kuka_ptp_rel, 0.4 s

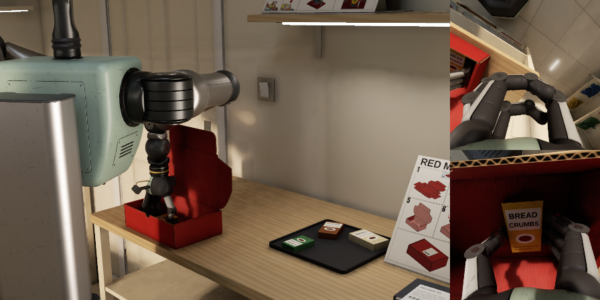R joints 88 5 -115 84 -65 1 108, 499 9 23, -1 0 -100, 47 88 -1, 51, tips 0 -36 145, 23 34 147, 0 34 147, -23 34 147. L joints 114 43 -125 118 -66 7 70, 465 236 151, 0 1 -100, 1 100 1, 27, tips 0 -1 135, 23 20 91, 0 -46 146, -23 24 93. Torso joints 845. Base. Camera -1130 -804 685, 91 33 -24, 34 -94 -3

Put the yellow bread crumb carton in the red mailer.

R: PTP_REL {A1 -0.44, A2 -0.20, A3 -0.16, A4 -0.57, A5 0.21, A6 -0.13, A7 -0.31}
R: GRIP(36.2)
L: PTP_REL {A1 -0.05, A2 -0.05, A3 -0.02, A4 -0.22, A5 0.03, A6 0.09, A7 -0.16}
L: GRIP(26.6)
